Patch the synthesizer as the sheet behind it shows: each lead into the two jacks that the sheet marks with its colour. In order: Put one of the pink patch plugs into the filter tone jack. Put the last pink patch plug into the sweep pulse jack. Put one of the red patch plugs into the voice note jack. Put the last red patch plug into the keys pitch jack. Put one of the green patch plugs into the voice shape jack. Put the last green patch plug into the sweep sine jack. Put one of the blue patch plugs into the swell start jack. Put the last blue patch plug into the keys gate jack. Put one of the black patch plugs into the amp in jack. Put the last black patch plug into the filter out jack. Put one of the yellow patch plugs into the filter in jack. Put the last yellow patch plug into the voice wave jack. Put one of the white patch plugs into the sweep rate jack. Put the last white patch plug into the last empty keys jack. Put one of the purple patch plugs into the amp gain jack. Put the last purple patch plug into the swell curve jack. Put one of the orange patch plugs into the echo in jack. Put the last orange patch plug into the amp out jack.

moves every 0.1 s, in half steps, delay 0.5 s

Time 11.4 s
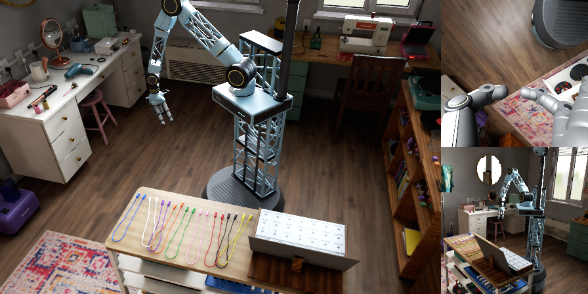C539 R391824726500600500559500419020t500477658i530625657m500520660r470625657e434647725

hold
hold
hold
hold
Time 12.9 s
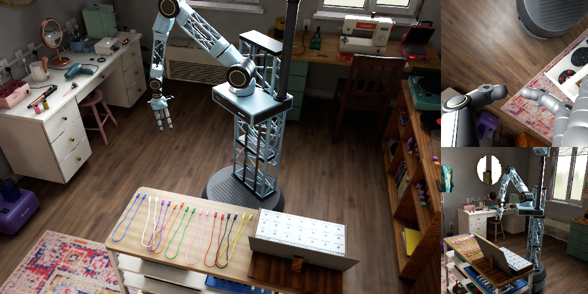C539 R398825710500600499536499407024t500475658i530625657m500522660r470625657e430644711

R554508385496552499500
R554508385496552499500
R553506386498552501500
R553506386498552501500e507508419
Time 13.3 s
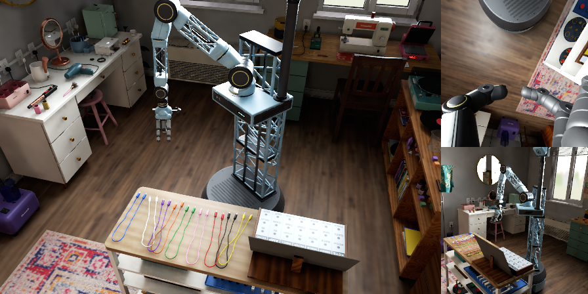C539 R409826685499600497497497400024t500475658i530625657m500523660r470625657e428643690

R553506386496552501500e507512425
R554508385496554501500e510514422
R554508383496552501500
R552508384497552503500
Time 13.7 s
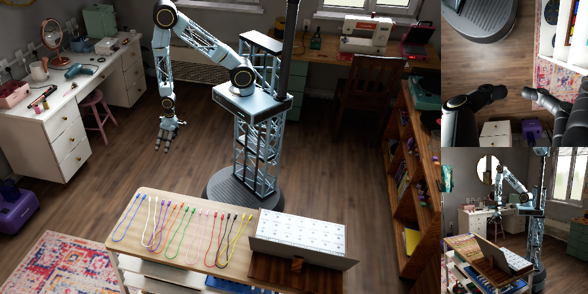C539 R420828661498600496458495409024t500475658i530625657m500523660r470625657e427643670

R551506386499552503500
R553506386498552501500e538512406
R554506383499552503500e542514411
R553506386499552503500e552514407
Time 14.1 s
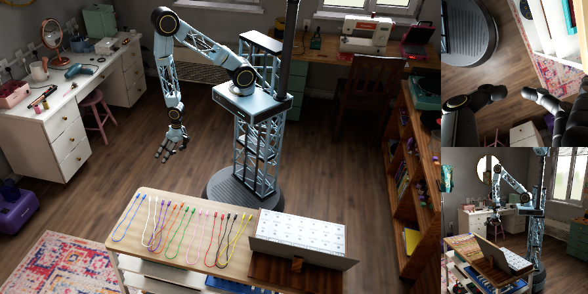C539 R433830633495600496423493437024t500475658i530625657m500523660r470625657e431646647

R553508386499552503500
R553508386499552503500
R549506389499550503500e543522436
R550506389499550503500
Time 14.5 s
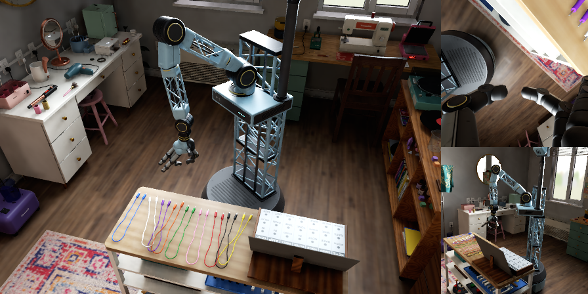C539 R443831611492600498406492467024t500475658i530625657m500523660r470625657e437648631

R551508386499552503500
R552512384501552502500
R553518386501552502500
R546520397501550502500
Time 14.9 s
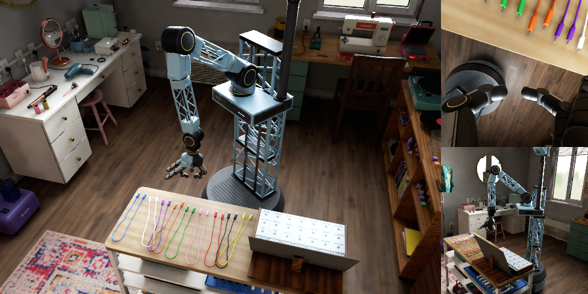C539 R454833587489599501401489506024t500475658i530625657m500523660r470625657e450651610

R541520407498544501500
R530514434498530501500e521532465
R517508464498516501500e516514479
R506502487e507506491
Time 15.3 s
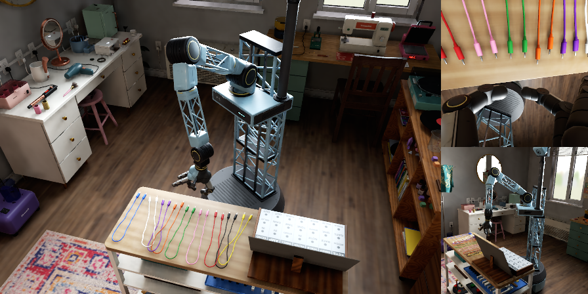C539 R465835563489599506411487543024t500475658i530625657m500523660r470625657e454659599

Re502498499
R497500499500500500500
hold
hold
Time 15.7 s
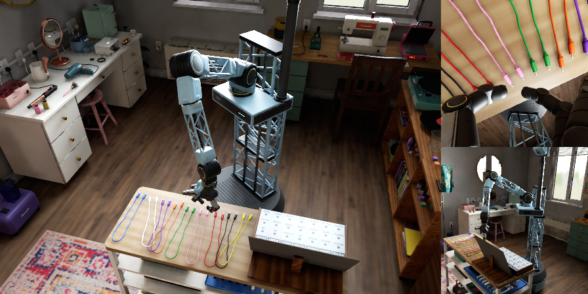C539 R474839543490599510430486570024t500475658i530625657m500523660r470625657e459670588

R501506502
R502516506
R506534506
R507548508500498500500
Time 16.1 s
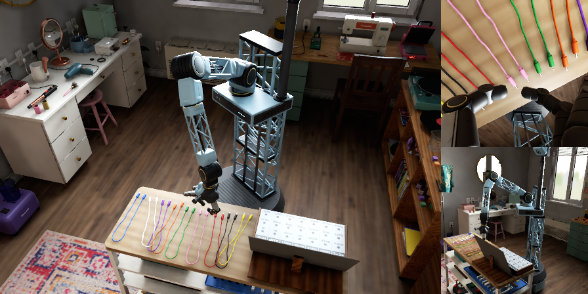C539 R474839542490599510431486571024t500475658i530625657m500523660r470625657e459670588

R508550510
R505542507
R504532505
R501524504
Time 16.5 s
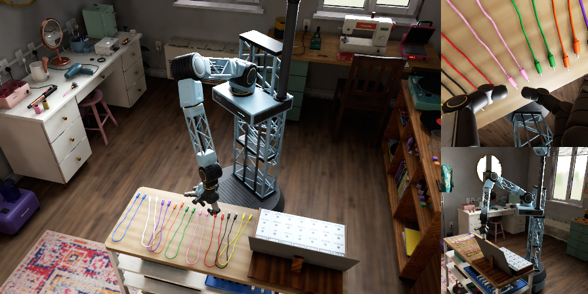C539 R474841542490599510431486571024t500475658i530625657m500523660r470625657e459671587

R501520504
R499520504t500502501m500498500
Rt500504502m500495500
hold
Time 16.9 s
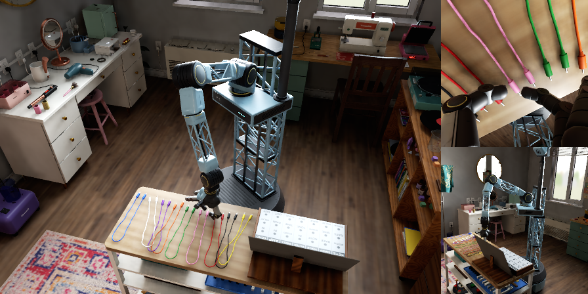C539 R476851543490599510431486571024t500475658i530625657m500523660r470625657e460678583

Rt500503502m500495500
Rt500502502m500495500
R497516510t500502502m500495500
Rt500502502m500495500
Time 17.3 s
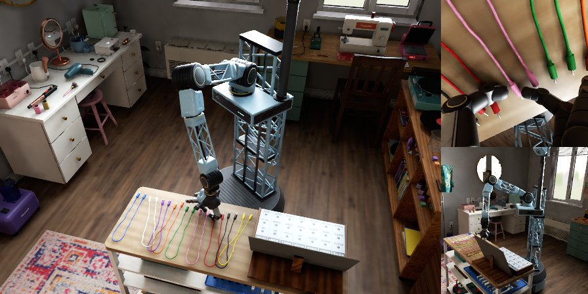C539 R476852543492599508430488571021t500478656i530625657m500522660r470625657e460680583

Rt500498502m500499500
Rt500501501i500498502m500495497r500498502
Rt500505499i500494505m500490494r500494505
R497514510t500507499i500493506m500487493r500493506
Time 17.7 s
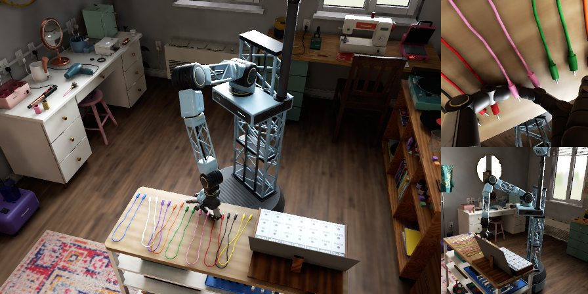C539 R476853542492599508430489571012t500481656i530625657m500516660r470625657e460680583

R497506510t500507499i500493506r500493506
R497494510t500507499i500492506r500492506e513492495
R498472507t500508498i500492506m500490495r500492506e510474505
R499452503i500492506m500489494r500492506e505460515
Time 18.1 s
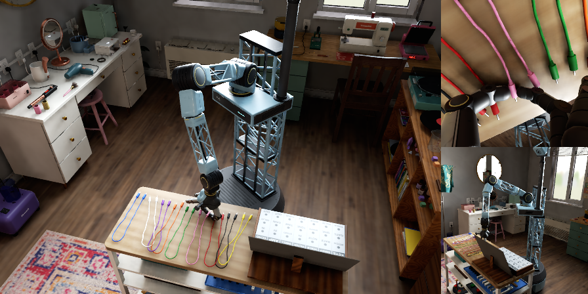C539 R476853542492599508430488571010t500480655i530625657m500513660r470625657e460680582

R500454500t500505498i500492505m500492496r500492505
R500470500t500503500m500495498
R500486500i500497502r500497502
Rt500503499i500496502r500496502
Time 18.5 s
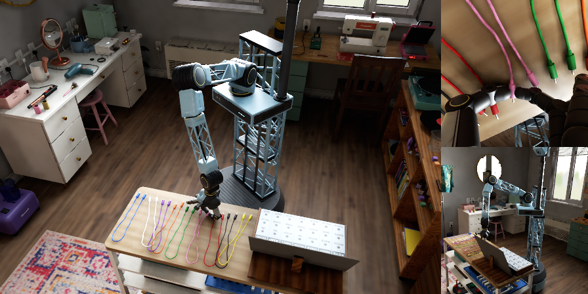C539 R476852543491599509431487571005t500482656i530616664m500510658r470616664e460679583

Rt500504498m500494497
hold
R500498500t500505498i500498501m500493497r500498501
R500488500500498500500t500508496i500498501m500489494r500498501
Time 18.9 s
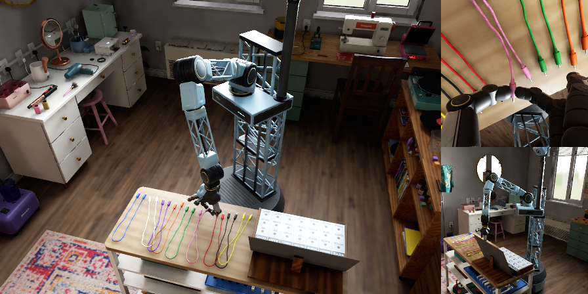C539 R476844544490599510431486571005t500482657i530606671m500510659r470606671e461673585

R500472500499492498500i500497501m500488493r500497501
R501444502499484498500t500508496m500487493
R503420501497476499500i500497501r500497501
R515416499497468499500t500509496i500496501m500486492r500496501
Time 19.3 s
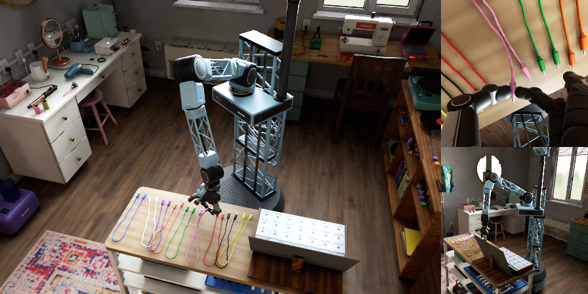C539 R476843544490599510431486570005t500482657i530602673m500510660r470602673e461672586

R528428496499464498500t500511494m500483489
R545458495499464498500t500512493i500498501m500481487r500498501e514470514
R556482491499466498500t500514492m500478485e522488496
R565496492499466496500t500515491m500476483e524498485
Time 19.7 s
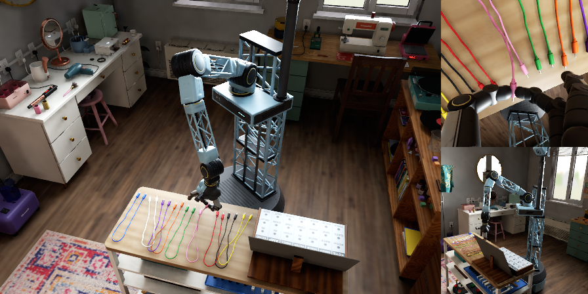C539 R476835543490599509425487564004t500483657i530598675m500510660r470598675e460667589

R562498490497464497500t500517490m500473481e526496484
R561498493487466500500e544482486
R559500494477468502500
R547498496475476501500m500473480
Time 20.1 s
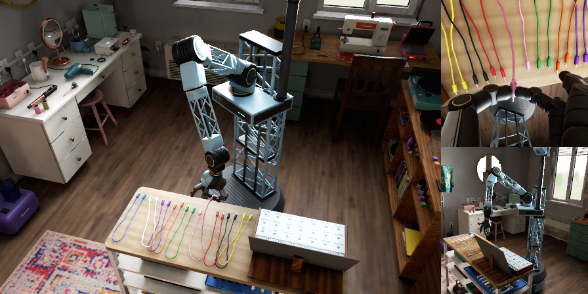C539 R483822543489599504410489543004t500483657i530595676m500510660r470595676e461657596

R530498500478484499500e571464492
R520498501482488498500e547476496
R520500501485490499500t500516490e507494502
R518502502485490499500t500513492i500498501m500478485r500498501e470510506
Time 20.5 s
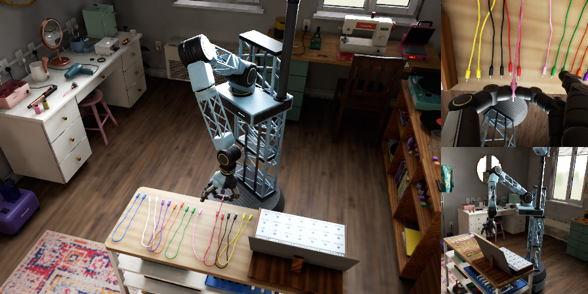C539 R498822540490599493402491517003t500484658i530595676m500511661r470595676e472653592

R515502501485490499500t500509494i500495502m500483489r500495502e448520508
R519500500482488498500i500497501r500497501e432530512
R525500498478488497500t500511493i500499500m500480486r500499500e416544513
R528500496473488497500t500513492i500502499m500478484r500502499
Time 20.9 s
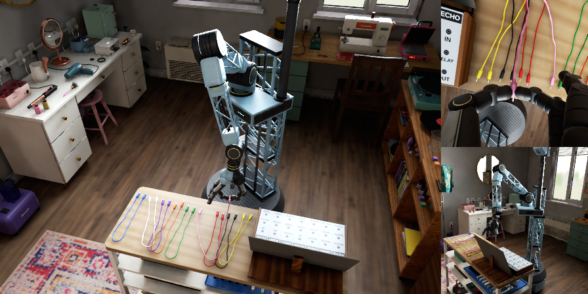C539 R503821540491597479401493508003t500484658i530595676m500511660r470595676e481648591

R533498497471488496500t500515491i500503499m500475482r500503499
R535500498468488494500t500516490m500473480
R539502497463492492500
R545502495459496491500
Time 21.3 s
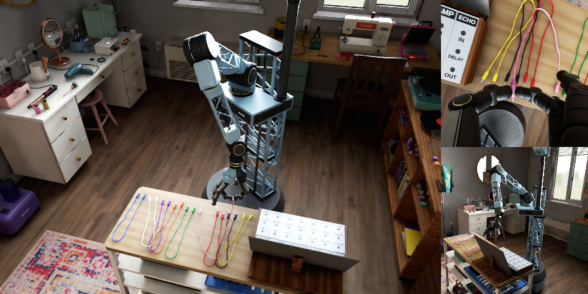C539 R507822539494594467400494501003t500484658i530591678m500510660r470591678e472652593

R549502495458498490500
R550502497456498490500
R549504495456500490500
R549506495456500490500
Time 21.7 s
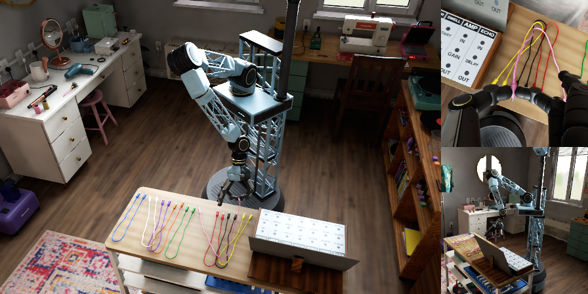C539 R515821538500585448400496493003t500484658i530594676m500510660r470594676e455664595

R549506495456500490500
R552506496454498491500
R554506496452498492500
R556510495450498492500
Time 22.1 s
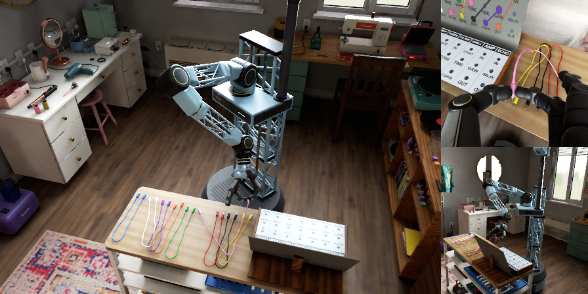C539 R525821536506566425400501492003t500484658i530594676m500510660r470594676e441689593

R553514494448500491500
R547522496450498490500
R533538497459498493500
R517550500471500496500
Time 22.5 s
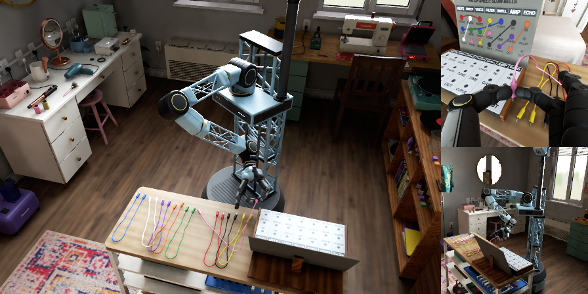C539 R538821534512535407401505490003t500484658i530594676m500510660r470594676e441724586

R507554502484500497500t500515491m500475482
R503548501494500500500t500513492i500499500m500478484r500499500
R500532500t500509495i500496502m500483489r500496502
R500516500t500507496i500497501m500486491r500497501
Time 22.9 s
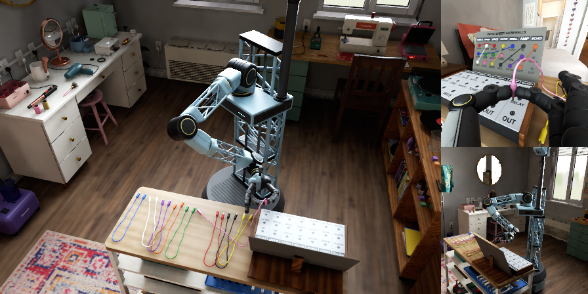C539 R547823533514505401401508486003t500484658i530594676m500510660r470594676e448745583

Ri500499500r500499500
Ri500502499r500502499
hold
hold
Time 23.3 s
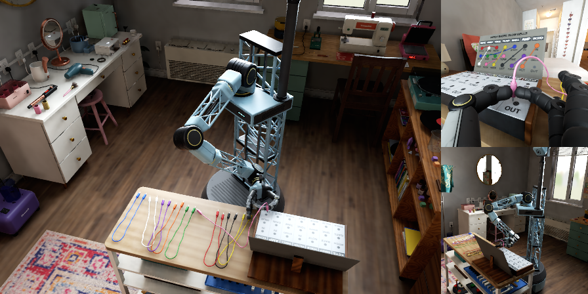C539 R549833533514494401401508486003t500484658i530593677m500510660r470593677e455761582

hold
R497500499503500503500
R496498499505500507500
R495496498505500509500e500472489
R495498498506500511500
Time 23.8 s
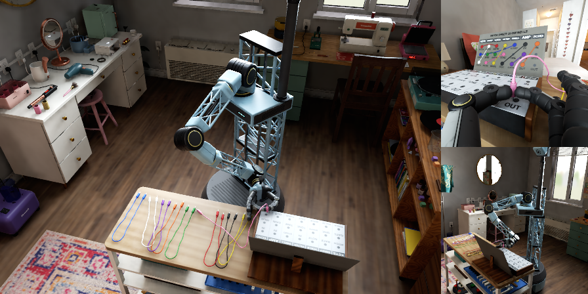C539 R549834533514494401401507486003t500484658i530593677m500510661r470593677e455762582

R498500494
R500504494
R502506493
R502506493
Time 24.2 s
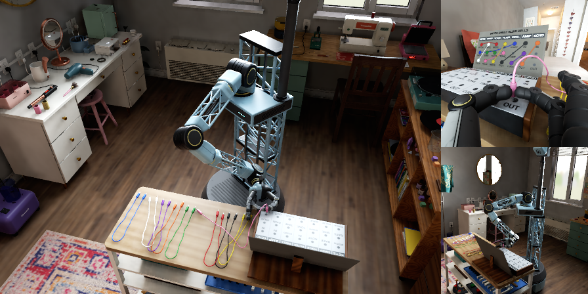C539 R548834533514497401401505486003t500484658i530593677m500510661r470593677e454760582

hold
R500502500
R500504500t500508495i500501499m500485490r500501499
R501504502t500510494m500482488
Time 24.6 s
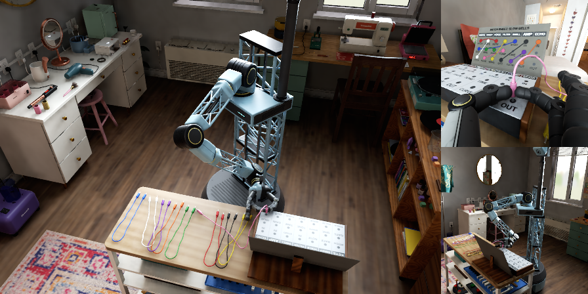C539 R548835531514500401401501486004t500484658i530593677m500510661r470593677e455757581

R501506502t500512493m500480486
R500508500t500513492i500501500m500478484r500501500
R500510500t500515491m500475482
R501510502t500516490m500473480
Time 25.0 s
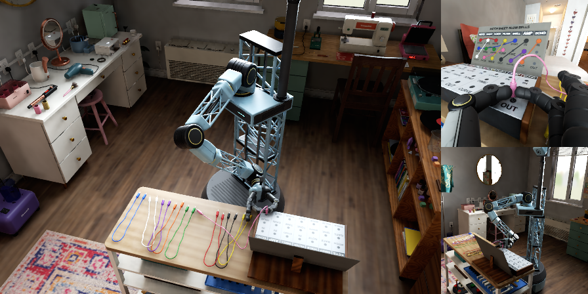C539 R548835531514500401401501486004t500484658i530593677m500510660r470593677e455757581

hold
hold
hold
R500502500
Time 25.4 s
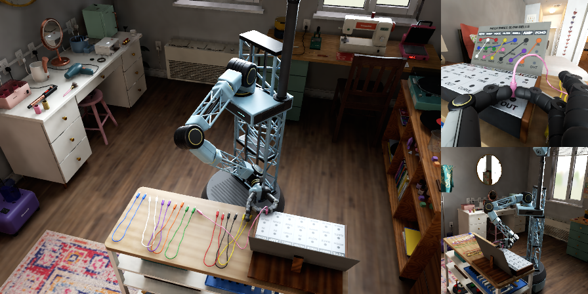C539 R548836531514500401401501486003t500484658i530595676m500510660r470595676e455758581

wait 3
Rt500512493m500479486
Rt500504498m500492496
Rt500499500m500500501
Rm500501500
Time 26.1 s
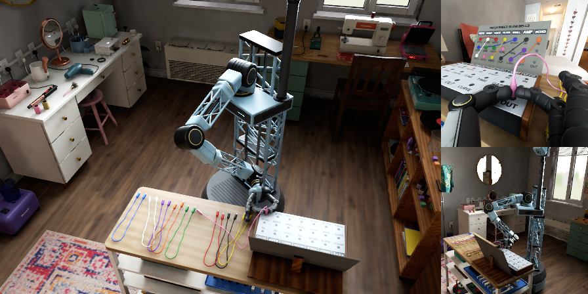C539 R548837531514500401401501486003t500484658i530595676m500510660r470595676e455758581

Rt500499500
Rt500499500m500501500
Rt500496500m500503500
Rt500492500i500510495m500509499r500510495
Ri500519489m500510499r500519489
Rt500497500i500520488m500506500r500520488
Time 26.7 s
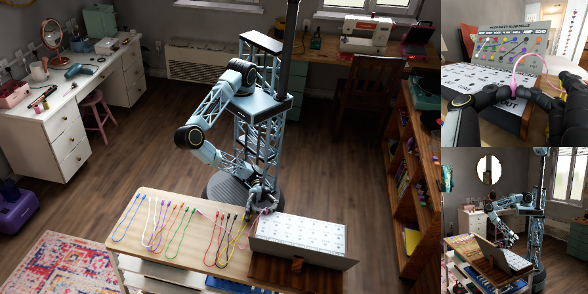C539 R548837531514500401401501486006t500483658i530595676m500512661r470595676e455758581

Rt500501500i500518488m500502500r500518488
Ri500512491r500512491
Rt500501500i500508494r500508494
R500498500504500501500
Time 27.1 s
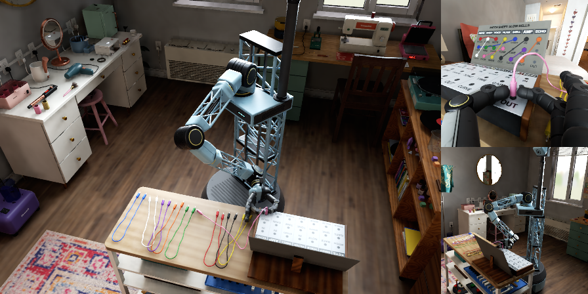C539 R548837531514500401401501486016t500478658i530600674m500517660r470600674e455758581

R500498500509500501500i500502498r500502498
R500498500520500503500
R499498498532502506500i500501499r500501499
R501494497541502507500i500505496r500505496
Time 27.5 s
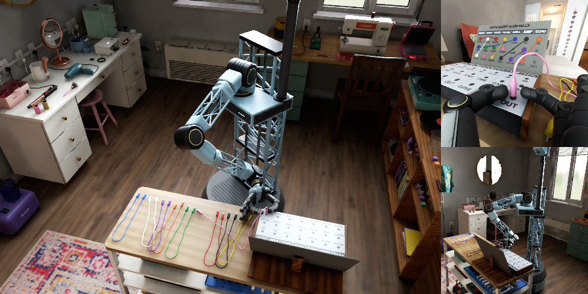C539 R548837531514500401401501486021t500477658i530621660m500521660r470621660e455758581

R501494497545500507500i500505496r500505496
R501496497548500508500i500502498r500502498
R499496498548502508500
R500494500548502508500
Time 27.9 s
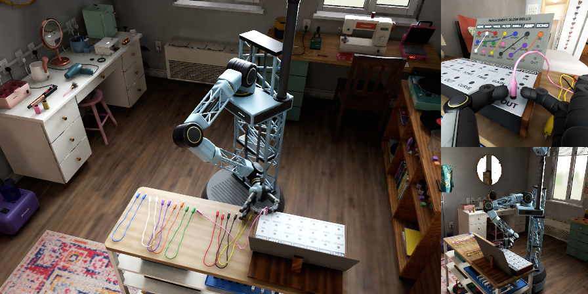C539 R548837531513514402401501487021t500477658i530621660m500521660r470621660e453752581

R500494500550500510500i500502498r500502498
R502496499550500510500
R501496497548500508500
R501496497546500509500i500503497r500503497
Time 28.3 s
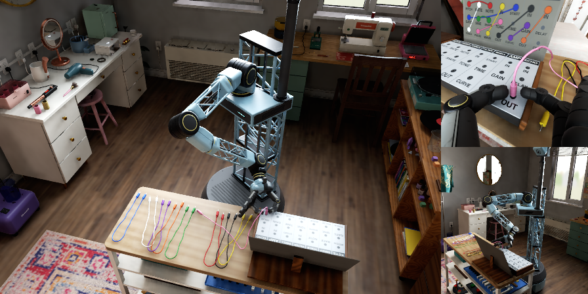C539 R548837530511546412401500488021t500477658i530623658m500521660r470623658e450734579

R499496496544500510500
R501496497541500509500
R501496496539502507500
R499496496537502508500e556434491
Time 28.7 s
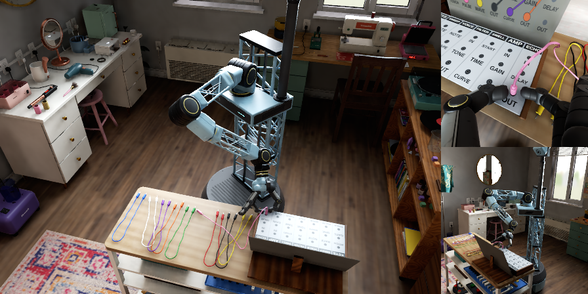C539 R548837531507573432401498488021t500477658i530622659m500521660r470622659e455712577

R498496494535500509500e536464494
R498498494534500507500e513496495
R499498496536500506500e502520493
R499498496539500507500
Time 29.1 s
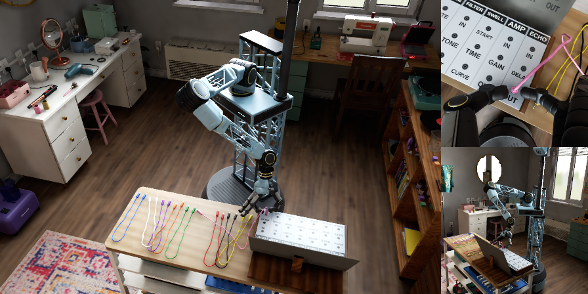C539 R548837531502589454401496488021t500477658i530622659m500521660r470622659e463697575

R499500498534500507500
R500500500523500505500
R499500503513500502500
hold
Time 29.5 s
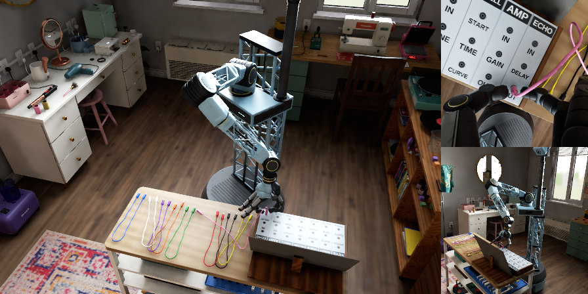C539 R548836531498597477401495487021t500477658i530622659m500521660r470622659e470689573

hold
hold
R500502500
R499502498
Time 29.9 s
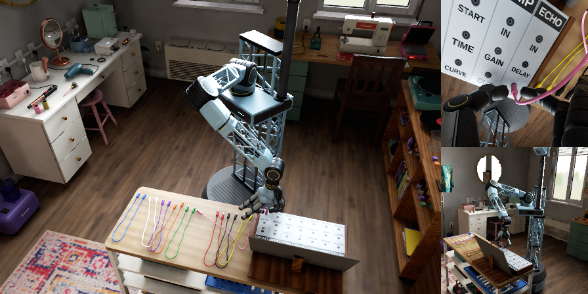C539 R548836531494600498401494486021t500477658i530622659m500521660r470622659e472693571

hold
hold
R500500500t500501500i500503497m500498500r500503497
Rt500505500m500495500
Rm500495500
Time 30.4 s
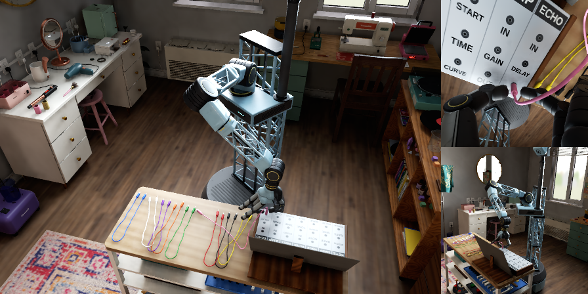C539 R548836531494600499401494486021t500477658i530622659m500521660r470622659e472694571

Rt500504500i500503497m500495500r500503497
Rt500503500m500495500
Rt500503500m500495500
Rt500502498i500503497m500494497r500503497
Rt500509494i500500499m500483489r500500499
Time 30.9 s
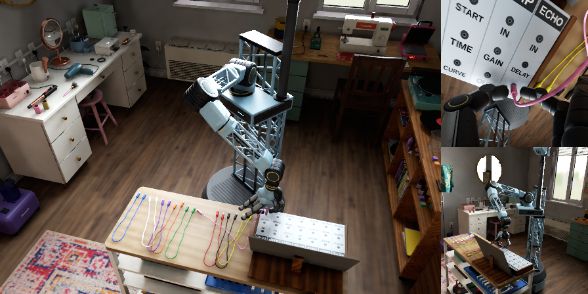C539 R548836531494600499401494486018t500478658i530622660m500519660r470622660e472694571

Rt500516489i500497503m500473480r500497503
Rt500518488i500494505m500472479r500494505
Rt500519488i500494505m500471479r500494504
R500496500i500493505r500493505
